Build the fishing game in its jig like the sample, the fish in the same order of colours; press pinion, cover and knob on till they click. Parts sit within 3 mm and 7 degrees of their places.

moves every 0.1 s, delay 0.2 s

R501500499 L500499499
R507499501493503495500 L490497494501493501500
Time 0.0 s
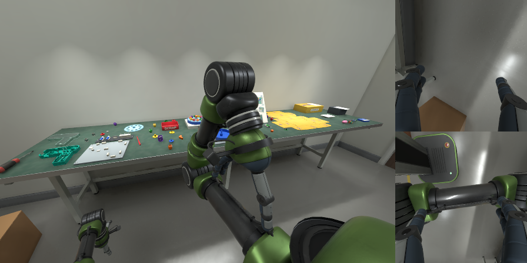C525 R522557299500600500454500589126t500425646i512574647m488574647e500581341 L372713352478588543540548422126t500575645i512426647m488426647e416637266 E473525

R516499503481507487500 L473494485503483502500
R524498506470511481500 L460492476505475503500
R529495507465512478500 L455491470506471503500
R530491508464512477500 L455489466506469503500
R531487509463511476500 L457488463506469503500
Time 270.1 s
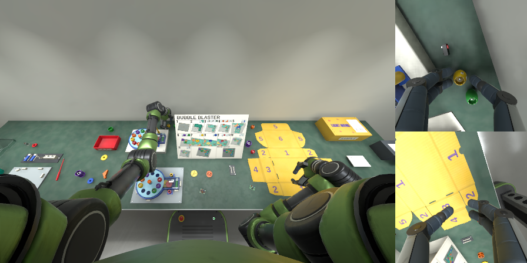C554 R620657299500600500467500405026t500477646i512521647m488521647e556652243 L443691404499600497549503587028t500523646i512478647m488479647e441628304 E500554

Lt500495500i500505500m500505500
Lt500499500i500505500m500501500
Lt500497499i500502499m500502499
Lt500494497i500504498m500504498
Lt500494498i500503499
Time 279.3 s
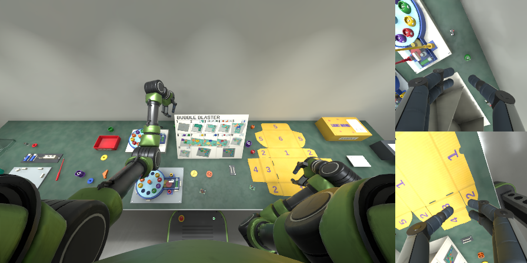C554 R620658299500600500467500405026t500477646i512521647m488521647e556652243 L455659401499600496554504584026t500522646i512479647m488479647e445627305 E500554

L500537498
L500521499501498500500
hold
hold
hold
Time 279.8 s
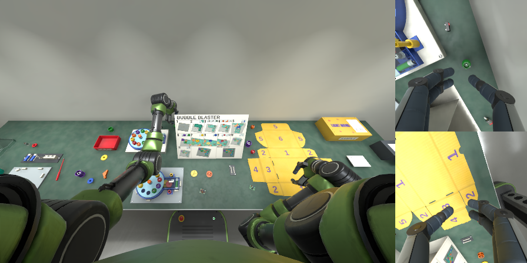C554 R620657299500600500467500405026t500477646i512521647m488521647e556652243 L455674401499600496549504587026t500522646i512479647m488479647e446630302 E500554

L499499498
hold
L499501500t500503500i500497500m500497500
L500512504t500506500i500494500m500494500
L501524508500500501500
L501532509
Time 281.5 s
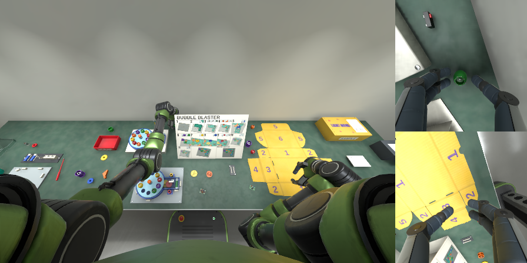C554 R620657299500600500467500405026t500477646i512521647m488521647e556652243 L456691405498600497549504587037t500528646i512473647m488473647e446628305 E500554

Lt500494500i500505500m500506500
Lt500494500i500505500m500506500
Lt500494500i500505500m500506500
Lt500499500i500506500m500501500
Lt500497499i500501500m500502499
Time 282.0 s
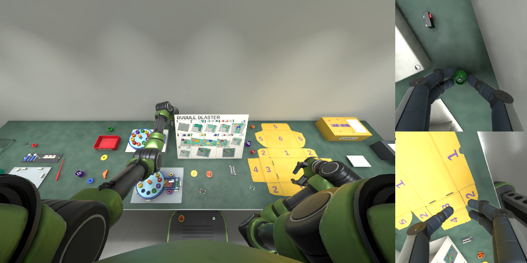C554 R620657299500600500467500405026t500477646i512521647m488521647e556652243 L456691405498600497549504587020t500519646i512481647m488482647e446628305 E500554

Lt500494498i500503499m500505498
Lt500492497m500506498
Lt500494498
hold
hold
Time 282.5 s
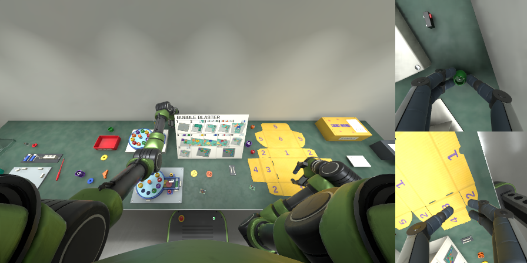C554 R620657299500600500467500405026t500477646i512521647m488521647e556652243 L456691405498600497549504587018t500517646i512482647m488482647e446628305 E500554

L499488499
L499475499
L497458499500499500500i500504498
L493448498500498500500
L483444496500497500500
L471448493500497500500t500494498m500506498
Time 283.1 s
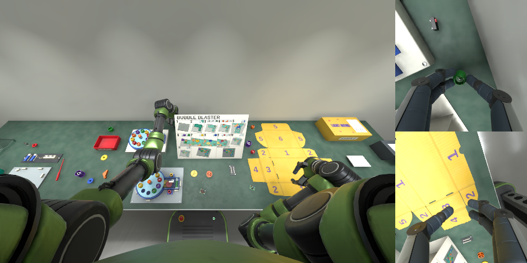C554 R620657299500600500467500405026t500477646i512521647m488521647e556652243 L455682404498600497548504587018t500517646i512482647m488482647e446628304 E500554

L457460489500496500500t500493498i500504499
L446473487500496500500
L440486486499495500500
L437494486499495500500
L436498486500495500500
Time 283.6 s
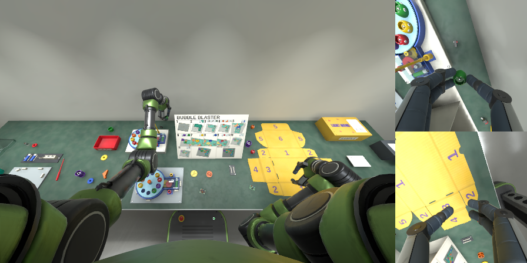C554 R620658299500600500467500405026t500477646i512521647m488521647e556652243 L439664401498600497543503590018t500517646i512482647m488482647e438629303 E500554

L436500486500495500500
L436500486500495500500
L436500485500495500500
L437499485500494501500
L437499484500494501500
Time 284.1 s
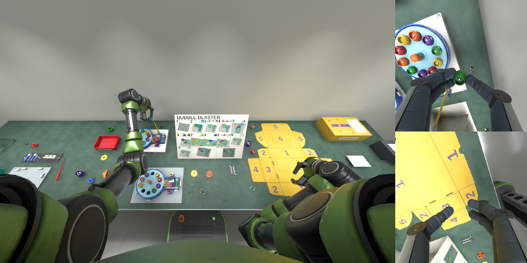C554 R620657299500600500467500405026t500477646i512521647m488521647e556652243 L411663395499600497536503593018t500517646i512482647m488482647e427630300 E500554

L439499481500494501500
L440500476500494500500
L443500470500494500500
L445501465500494500500
L450501459500495500500
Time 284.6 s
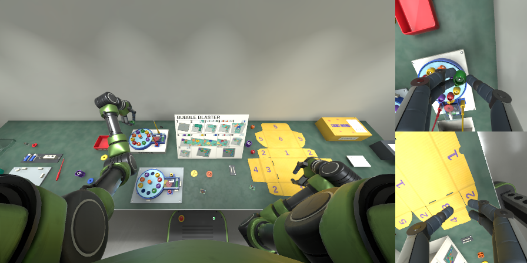C554 R620657299500600500467500405026t500477646i512521647m488521647e556652243 L384663386499600497528503596018t500517646i512482647m488482647e417629296 E500554

L454502454500495501500
L460502450499494501500
L465502446499494500500
L469502443500494500500
L472503441500495500500
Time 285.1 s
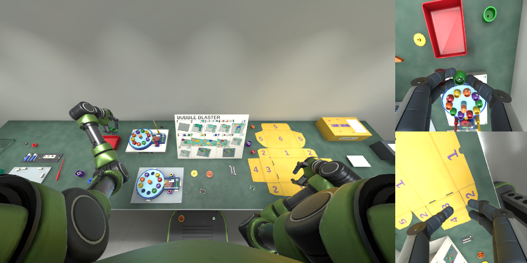C554 R620657299500600500467500405026t500477646i512521647m488521647e556652243 L364664368499600497519504598018t500517646i512482647m488482647e411634285 E500554

L473503441500495500500
L474503440499495500500
L475503440499495500500
L475503440499495500500
L475503440500496500500
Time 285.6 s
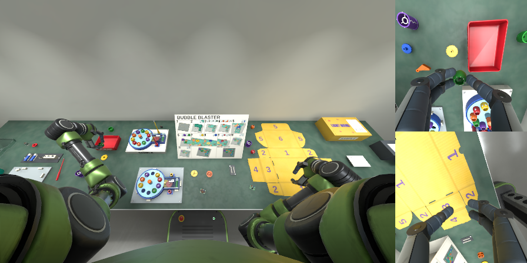C554 R620657299500600500467500405026t500477646i512521647m488521647e556652244 L351666342499600497511503599018t500517646i512482647m488482647e410640271 E500554

L474503441500496500500
L476503442499496500500
L477502447
L482502456499498500500
L487501468500498500500
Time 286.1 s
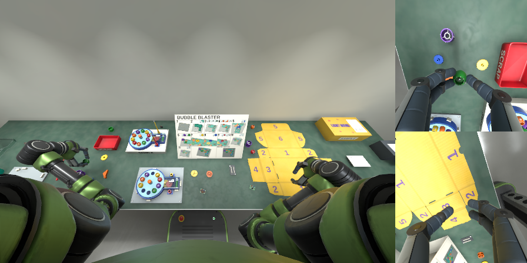C554 R620657299500600500467500405026t500477646i512521647m488521647e556652244 L341667316500600497505503600018t500517646i512482647m488482647e410643261 E500554

L493500481
hold
hold
hold
hold
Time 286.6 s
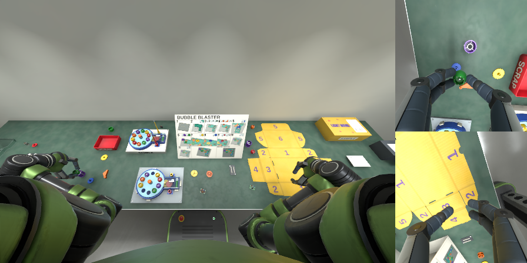C554 R620657299500600500467500405026t500477646i512521647m488521647e556652244 L336668306500600496503504600018t500517646i512482647m488482647e409643258 E500554

B500495500
B501486500
L502498499 B501475500
B502465500
B502456500
B503449501
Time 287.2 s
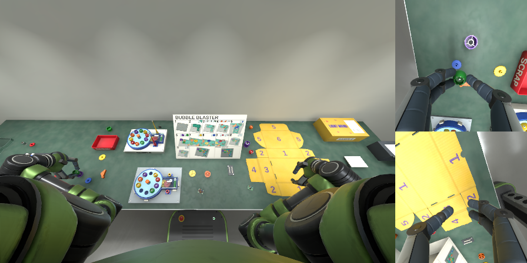C554 R621657299501600500467500406026t500477646i512521647m488521647e561652244 L337668306500600496503504600018t500517646i512482647m488482647e413643258 E500554

B503443501
B503438500
B503435500
B503433500
B503433501
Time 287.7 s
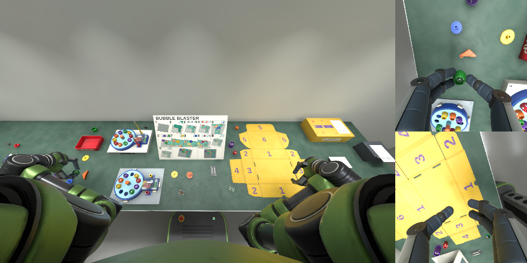C554 R620657299500600500467500405026t500477646i512521647m488521647e561652244 L336668306500600496503504600018t500517646i512482647m488482647e413643258 E500554

B503434501
B504437500
B503441500
B503447500
B502454500
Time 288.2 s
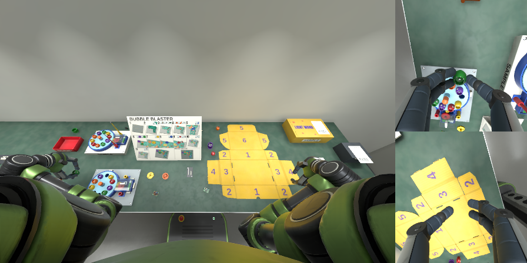C554 R620658299500600500467500405026t500477646i512521647m488521647e559652244 L336668306500600496503504600018t500517646i512482647m488482647e412643258 E500554

B502462500
B501472501
B501482500
B501492500
hold
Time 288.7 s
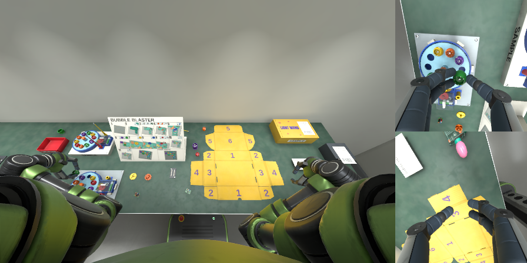C554 R619658299500600500467500405026t500477646i512521647m488521647e555652244 L335667306499600496503504600018t500517646i512482647m488482647e408643258 E500554

hold
hold
hold
hold
L505508500
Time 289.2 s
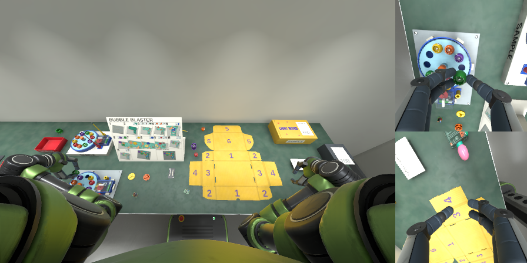C554 R620657299500600500467500405026t500477646i512521647m488521647e557652244 L336668306500600496503504600018t500517646i512482647m488482647e410643258 E500554

L507519501
L507526501
L505527500
L503525500
L502523499
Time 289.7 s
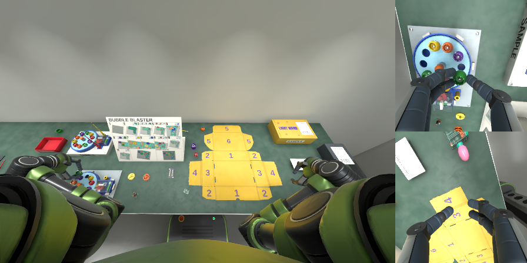C554 R620657299500600500467500405026t500477646i512521647m488521647e556652244 L338674306500600496503504600018t500517646i512482647m488482647e413645257 E500554

L501520499
L501516499
L501510499
Lt500494498i500505498m500507498
hold
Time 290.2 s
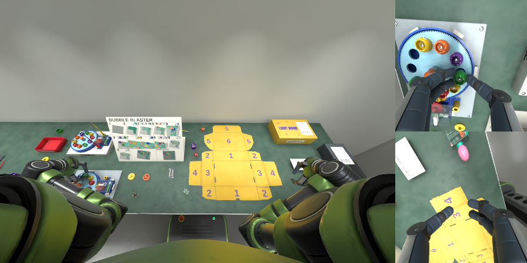C554 R620657299500600500467500405026t500477646i512521647m488521647e556652244 L338684306500600496503504600018t500517646i512482647m488482647e415646256 E500554

hold
Lt500496499i500504499m500505499
Lt500498500i500501500m500502500
Lt500501500i500499500m500499500
Lt500502500i500498500m500498500
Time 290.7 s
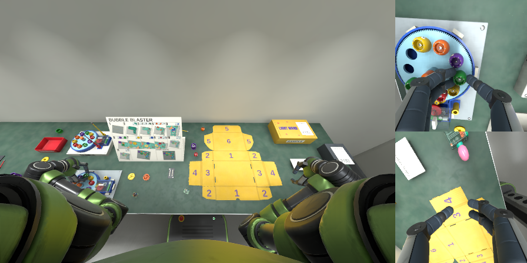C554 R620657299500600500467500405026t500477646i512521647m488521647e556652244 L338685306500600496503504600018t500517646i512482646m488482647e415646256 E500554

Lt500503500i500496500m500497500
Lt500503500m500497500
Lt500503500i500498500
Lt500502499i500501500m500500499
Li500501500
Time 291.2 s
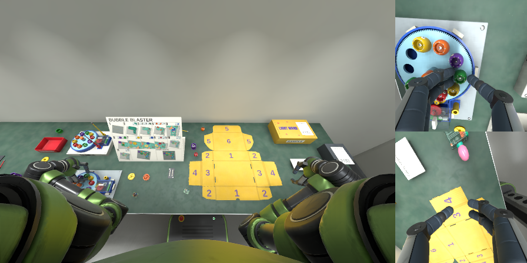C554 R620657299500600500467500405026t500477646i512521647m488521647e556652244 L338684306500600496503504600026t500521646i512478647m488478647e415646256 E500554

hold
L500498499
L500489499
L501477500500502501500
L507465502500511501500
L515458505500521500500
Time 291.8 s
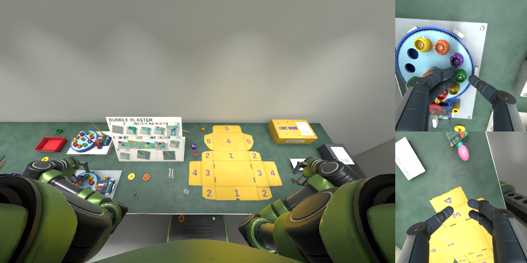C554 R620657299500600500467500405026t500477646i512521647m488521647e556652244 L338681306500600496503504600026t500523645i512479647m488479647e414645256 E500554

L526463510500529500500
L536472513501533500500
L544481516505533505500
L549485517510531509500
L551487516514530513500
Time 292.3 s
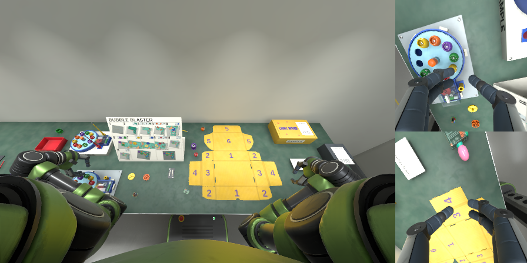C554 R620657299500600500467500405026t500477646i512521647m488521647e556652244 L350667311496600499542503591026t500523645i512479647m488479647e415645258 E500554

L550488516516529514500
L548489515516529515500
L546489516516529515500
L544490515515529516500
L542490514514529517500
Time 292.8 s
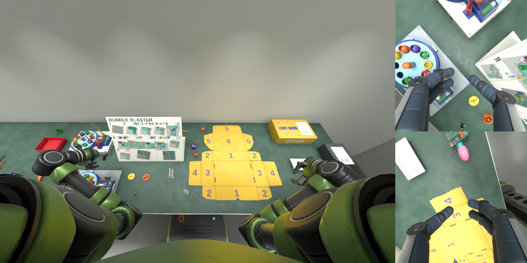C554 R620657299500600500467500405026t500477646i512521647m488521647e556652244 L370662320479594526578499563026t500523645i512479647m488479647e431650251 E500554

L540491513513528518500
L538491512511528520500
L535492511510527522500
L532493510508527523500
L529494509506526524500
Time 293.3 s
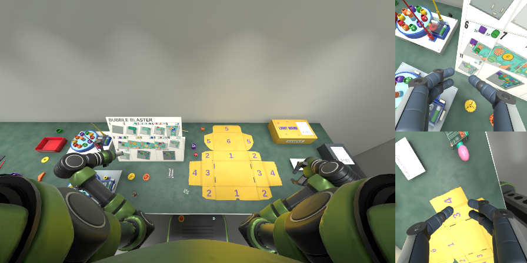C554 R620657299500600500467500405026t500477646i512521647m488521647e556652244 L388658327471579553595517526026t500523645i512479647m488479647e444652243 E500554

L526495508504526525500
L523495507502525526500
L521496506500525526500
L519496505498525527500
L518497505496525527500
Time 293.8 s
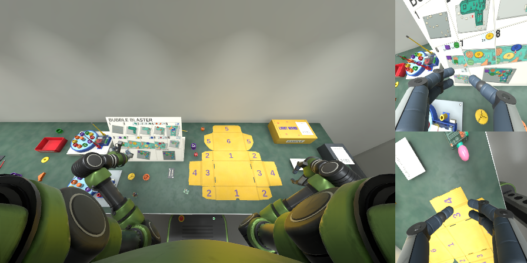C554 R620657299500600500467500405026t500477646i512521647m488521647e556652244 L399656331467564569585552492026t500523645i512479647m488479647e450651236 E500554

L517497504494524527500
L516497504494523527500
L515497503494522528500
L514498502494522528500
L513498502492522528500
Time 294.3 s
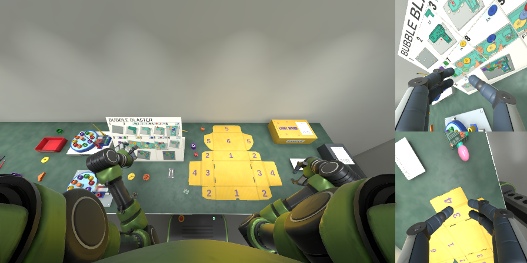C554 R620657299500600500467500405026t500477646i512521647m488521647e556652244 L406654334469557576548579461026t500523645i512479647m488479647e451651232 E500554

L513498502491521528500
L513498502489521527500
L513498502488521527500
L513497503487521526500
L514498503487521526500
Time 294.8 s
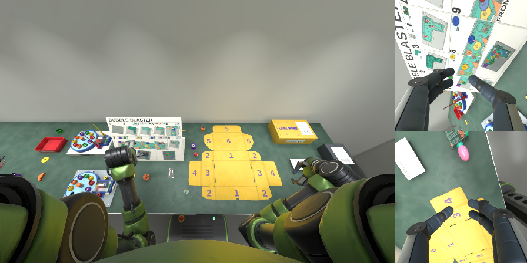C554 R620657299500600500467500405026t500477646i512521647m488521647e556652244 L412654335471555578497581441026t500523645i512479647m488479647e448651229 E500554

L514498503487521526500
L515498502487522526500
L516497502486522525500
L517497502485522525500
L518498503484522524500
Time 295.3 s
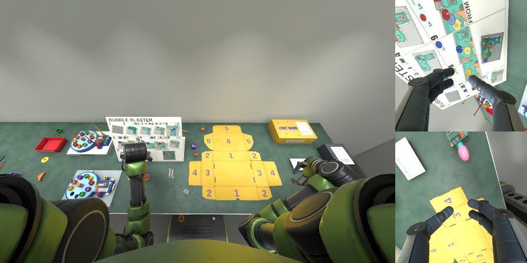C554 R620658299500600500467500405026t500477646i512521647m488521647e556652244 L419653336474561575448557436026t500523645i512479647m488479647e445651231 E500554

L520498503483523522500
L523498503481523521500
L526498502480523519500
L530499502479524517500
L533498502479525515500
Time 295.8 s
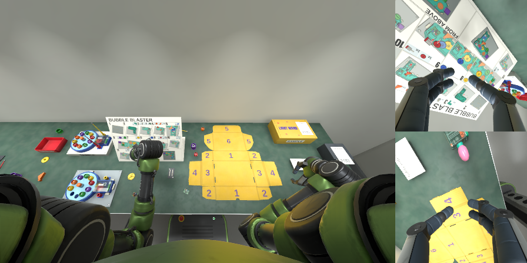C554 R620658299500600500467500405026t500477646i512521647m488521647e556652244 L428652338476572565415517450026t500523645i512479647m488479647e444652236 E500554

L537499501478526512500
L537500500480526509500
L526500500486519506500
L513500499
hold
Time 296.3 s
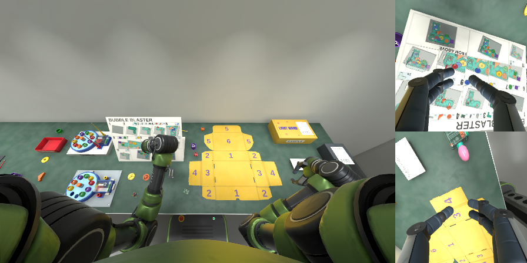C554 R620658299500600500467500405026t500477646i512521647m488521647e556652244 L443653338483586549402490484026t500523645i512479647m488479647e446652245 E500554

hold
hold
hold
L514501499493510501500
L530502498486520502500
L542503498481528502500
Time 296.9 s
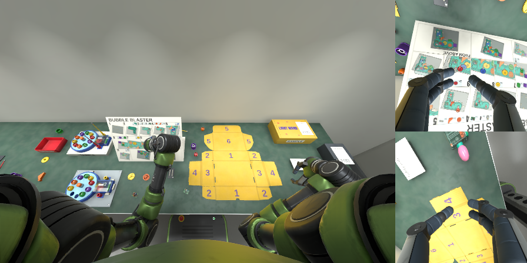C554 R620658299500600500467500405026t500477646i512521647m488521647e556652244 L445653338484587547401489488026t500523645i512479647m488479647e446652246 E500554

L545503498481530502500
L546503498481532502500
L546503497482532501500
L546503497482532501500
L546504497483532500500
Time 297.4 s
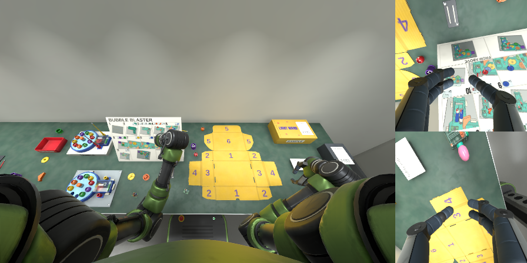C554 R620658299500600500467500405026t500477646i512521647m488521647e556652244 L463654338497597526406488532026t500523645i512479647m488479647e451651254 E500554

L547504498484533500500
L548504498485533500500
L548504497489534501500
L548504496494535501500
L547504495498535500500
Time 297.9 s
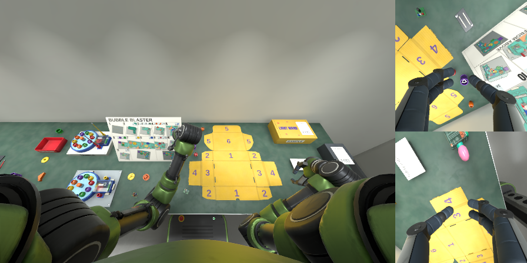C554 R620658299500600500467500405026t500477646i512521647m488521647e556652244 L484657336502600500433501575026t500523645i512479647m488479647e458649263 E500554

L546503495500533499500
L538503496500526499500
L529503499500519499500
L517504509500511499500
L507506521
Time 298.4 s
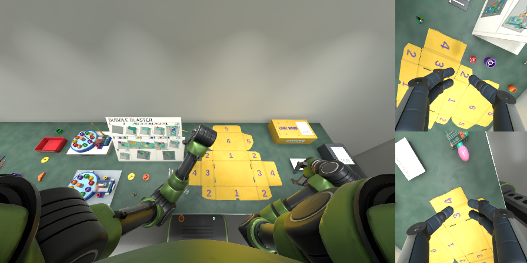C554 R620658299500600500467500405026t500477646i512521647m488521647e556652244 L504658335500600496475504597026t500523645i512479647m488479647e462648264 E500554

L501508536
L499511546
L499513553
L499514556
L499514558
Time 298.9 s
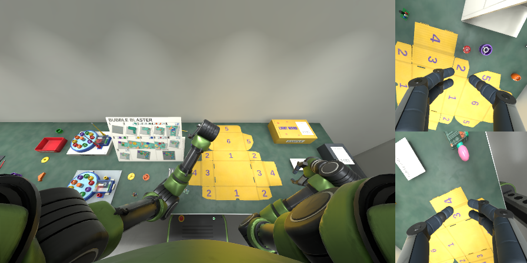C554 R620658299500600500467500405026t500477646i512521647m488521647e556652244 L507662348500600496482504598026t500523645i512479647m488479647e466644272 E500554

L499513558
L499513558
L499513558
L499513556
L499512552
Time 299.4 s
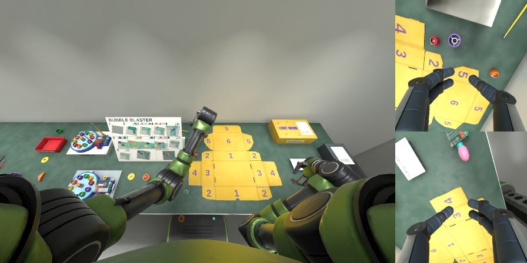C554 R620658299500600500467500405026t500477646i512521647m488521647e555652243 L507669374500600495482505598026t500523645i512479647m488479647e470635288 E500554

L499509542
L499507531
L499503518
hold
hold
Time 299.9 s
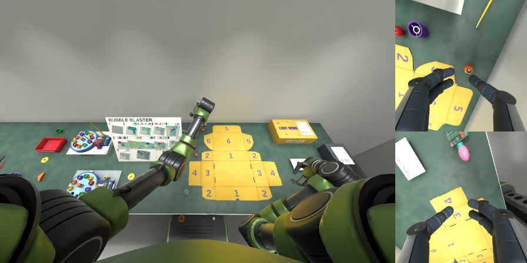C554 R620658299500600500467500405026t500477646i512521647m488521647e555652243 L507673393500600495482504598026t500523645i512479647m488479647e473625301 E500554

hold
hold
L501509502t500504500i500495500m500496500
L502518504t500506500i500494500m500494500
L503526505501500499500t500505500
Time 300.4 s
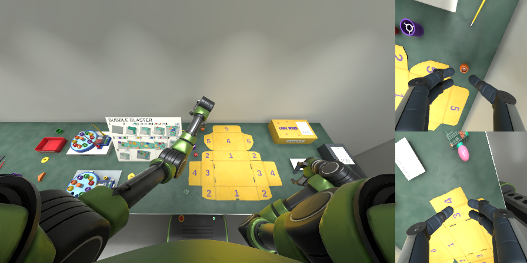C554 R620658299500600500467500405026t500477646i512521647m488521647e555652243 L507674395500600496482504598028t500523645i512478647m488478647e473625302 E500554

L502529505i500497500
L501528503
L500525502
L500521500
L500518500
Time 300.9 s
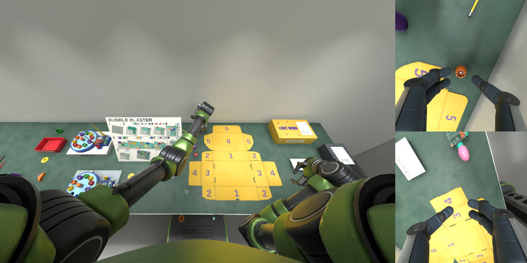C554 R620658299500600500467500405026t500477646i512521647m488521647e555652243 L508686397501600497482503598038t500528646i512473647m488473647e474623303 E500554

L499511499
L499505499
hold
hold
hold
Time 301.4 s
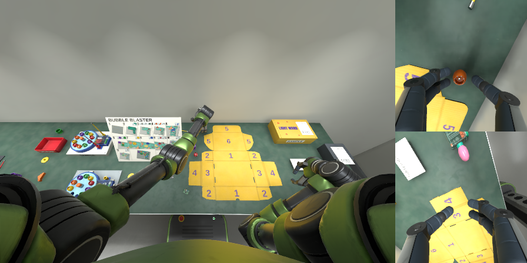C554 R620658299500600500467500405026t500477646i512521647m488521647e555652243 L508691397501600497482503598038t500528646i512473647m488473647e474622304 E500554

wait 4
Lt500495500i500505500m500505500
hold
Lt500495500i500505500m500505500
Lt500495500i500505500m500505500
Lt500495500i500505500m500505500
Lt500495500i500505500m500505500
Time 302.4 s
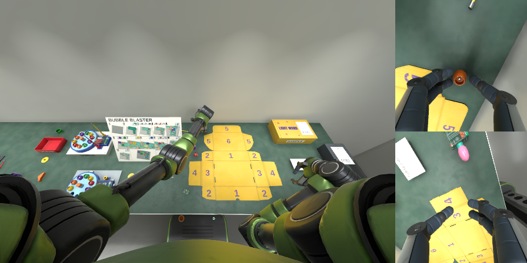C554 R620658299500600500467500405026t500477646i512521647m488521647e555652243 L508691397501600497482503598027t500522645i512479647m488479647e474622304 E500554

Lt500495500i500505500m500505500
Lt500499500i500501500m500505500
Lt500498499i500502499m500502499
Lt500494497i500505498m500503498
Lt500495498i500503499m500502499
hold
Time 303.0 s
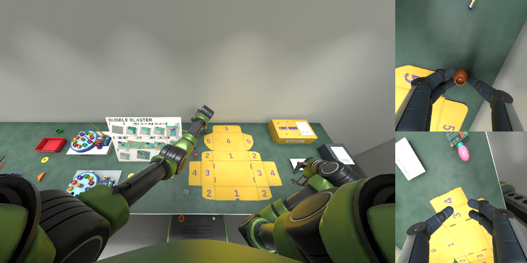C554 R620658299500600500467500405026t500477646i512521647m488521647e555652243 L508691397501600497482503598019t500519646i512482647m488483647e474622304 E500554

Li500503499
Li500504499m500503499
hold
hold
L499487499
L499474497
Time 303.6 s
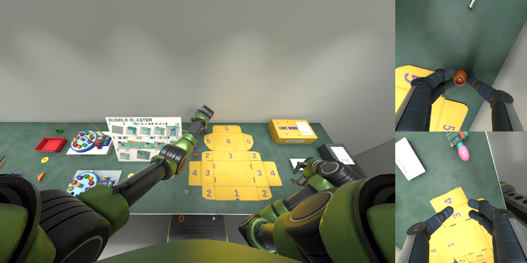C554 R620658299500600500467500405026t500477646i512521647m488521647e555652243 L508691397501600497482503598019t500518645i512482647m488483647e474622304 E500554

L501459487
L504453475m500504499
L507456460t500496499
L509461449t500495499i500505499
L508466442
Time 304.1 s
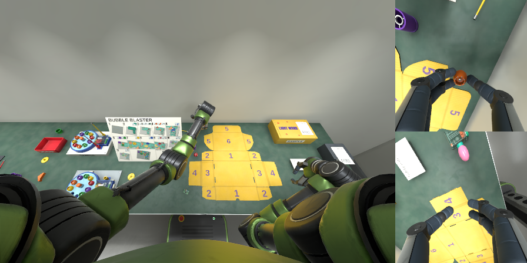C554 R620658299500600500467500405026t500477646i512521647m488521647e555652243 L509676390501600498482502598018t500518645i512482647m488483647e473628297 E500554

L506468440
L500468440i500505498
L492467442
L482466445
L472466448
